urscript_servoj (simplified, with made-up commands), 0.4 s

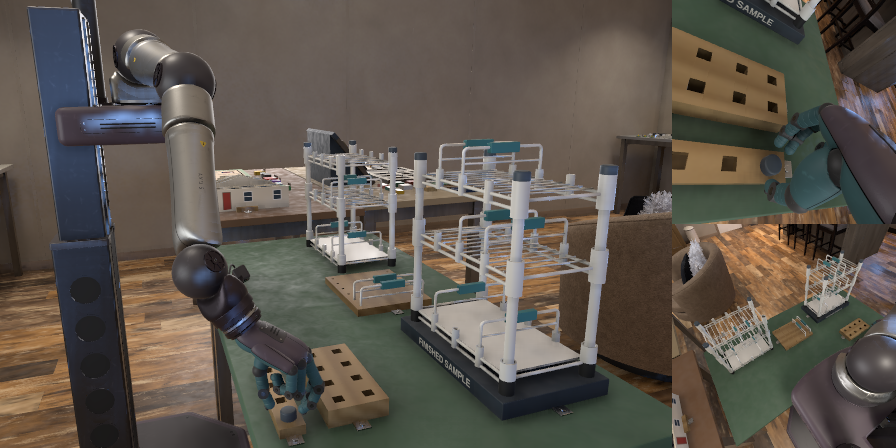R joints 78 101 -15 40 -99 -42 67, 230 -602 45, 0 0 -100, 91 -41 0, 37, tips 15 21 124, 24 73 125, 7 72 125, -10 40 66, -21 39 59. Torso joints 887. Base. Camera 83 -1282 481, 31 92 -23, 95 -32 -1
servoj([1.3595, 1.7619, -0.2688, 0.6934, -1.7339, -0.7258, 1.1656])
rq_move(157)
set_thumb([0.015, 0.021, 0.124])
set_index([0.024, 0.073, 0.125])
set_middle([0.007, 0.072, 0.125])
set_ring([-0.010, 0.040, 0.066])
set_little([-0.021, 0.039, 0.059])
set_torso([0.887])
set_base([0.000, 0.000, 0.0000])

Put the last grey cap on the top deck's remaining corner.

servoj([1.3607, 1.7909, -0.2701, 0.6639, -1.7312, -0.7217, 1.1685])
rq_move(190)
set_thumb([0.015, 0.027, 0.124])
set_index([0.023, 0.066, 0.125])
set_middle([0.006, 0.066, 0.125])
